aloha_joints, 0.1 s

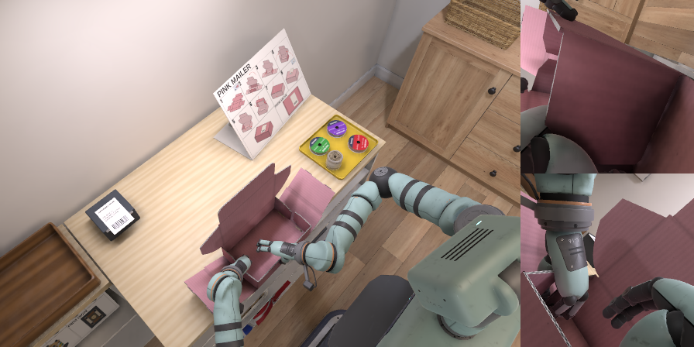R joints 61 28 -78 116 29 -97 113, 434 47 88, 36 13 -93, 87 32 38, 66, tips 13 -1 104, 18 78 105, 4 77 105. L joints 30 34 -29 98 77 -70 -42, 502 127 17, 43 1 -90, -4 100 -1, 0, tips 13 -34 103, 17 -43 105, 4 -44 105. Torso joints 272. Base. Camera 179 330 1131, 39 -38 -84, -72 -69 -2
[0.525, 0.599, -0.508, 1.714, 1.353, -1.218, -0.731, 0.00, 0.013, -0.034, 0.103, 0.017, -0.043, 0.105, 0.004, -0.044, 0.105, 1.064, 0.481, -1.363, 2.029, 0.506, -1.694, 1.965, 0.82, 0.013, -0.001, 0.104, 0.018, 0.078, 0.105, 0.004, 0.077, 0.105, 0.272, 0.000, 0.000, 0.000]

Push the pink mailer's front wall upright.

[0.473, 0.586, -0.498, 1.741, 1.254, -1.137, -0.801, 0.00, 0.016, -0.050, 0.097, 0.017, -0.033, 0.100, 0.004, -0.039, 0.102, 1.066, 0.481, -1.363, 2.024, 0.507, -1.689, 1.963, 0.76, 0.012, 0.004, 0.104, 0.018, 0.078, 0.105, 0.003, 0.076, 0.105, 0.272, 0.000, 0.000, 0.000]
